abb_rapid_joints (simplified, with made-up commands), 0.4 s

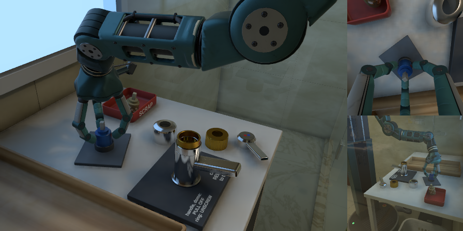R joints -30 26 60 -32 -61 -124, 528 195 51, 0 0 -100, -96 29 0, 41, tips 0 -28 152, 24 14 152, -26 15 152. Torso joints 813. Base. Camera -2 442 434, 66 -55 -51, -63 -78 4
MoveAbsJ [-29.5,25.6,60.4,-32.4,-60.6,-123.6], v10, fine, tool0;
g_MoveTo 40.6;
Set_thumb [0.0,-28.1,152.3];
Set_index [24.3,14.0,152.1];
Set_middle [-25.7,14.8,152.0];
Set_torso [813.2];
Set_base [0.0,0.0,0.0];

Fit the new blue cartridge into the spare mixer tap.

g_MoveTo 17.4;
Set_thumb [0.0,-20.3,152.3];
Set_index [19.3,11.1,152.3];
Set_middle [-20.3,11.4,152.1];
